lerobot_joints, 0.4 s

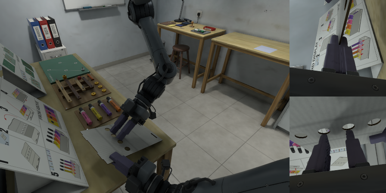R joints -18 34 -74 92 58 -6 29, 221 -142 887, 84 18 -51, -20 98 1, 29. L joints 2 14 -64 51 -2 56 74, 269 -56 886, 40 -91 9, 38 8 -92, 2. Torso joints 659. Base. Camera 348 253 1332, -42 -69 -58, -85 52 -1
{"right_j1.pos": -17.7, "right_j2.pos": 34.0, "right_j3.pos": -74.2, "right_j4.pos": 91.5, "right_j5.pos": 58.2, "right_j6.pos": -6.2, "right_j7.pos": 29.1, "right_grip.pos": 31, "left_j1.pos": 2.1, "left_j2.pos": 14.0, "left_j3.pos": -64.3, "left_j4.pos": 50.7, "left_j5.pos": -1.7, "left_j6.pos": 56.3, "left_j7.pos": 74.5, "left_grip.pos": 2, "t1.pos": 658.9, "forward.pos": 0.0, "left.pos": 0.0, "turn_left.pos": 0.0}

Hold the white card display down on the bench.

{"right_j1.pos": -19.1, "right_j2.pos": 47.4, "right_j3.pos": -72.6, "right_j4.pos": 100.5, "right_j5.pos": 44.0, "right_j6.pos": -2.5, "right_j7.pos": 61.9, "right_grip.pos": 0, "left_j1.pos": 2.1, "left_j2.pos": 14.0, "left_j3.pos": -64.3, "left_j4.pos": 50.7, "left_j5.pos": -1.7, "left_j6.pos": 56.3, "left_j7.pos": 74.5, "left_grip.pos": 0, "t1.pos": 659.0, "forward.pos": 0.0, "left.pos": 0.0, "turn_left.pos": 0.0}
